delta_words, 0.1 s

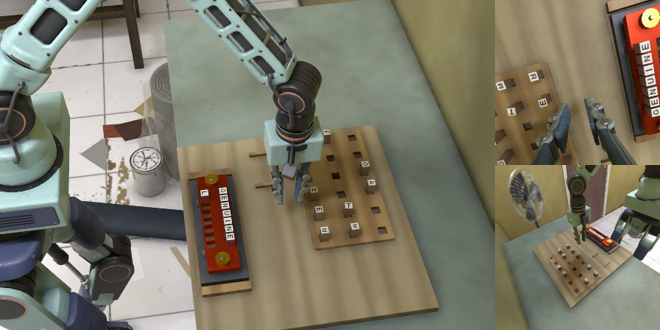R 76 1054 776, 0 100 0, -99 0 -14, 26. Base. Camera 1162, 0 78 62, 100 0 0

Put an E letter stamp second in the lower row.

R right 44 down 9 near 5 tipright 1 B500500500
